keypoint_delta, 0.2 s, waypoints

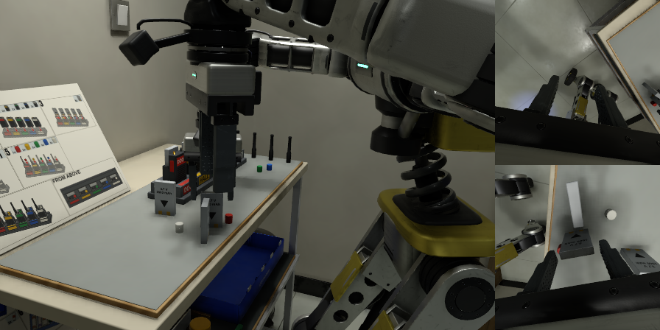R -60 297 797, 0 100 0, -100 0 -7, 63. L -31 140 447, 0 100 0, -32 0 95, 54. Base. Camera 1180, 1 28 96, 100 -4 0

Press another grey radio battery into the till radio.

R500512500500500500500500500 L500500500
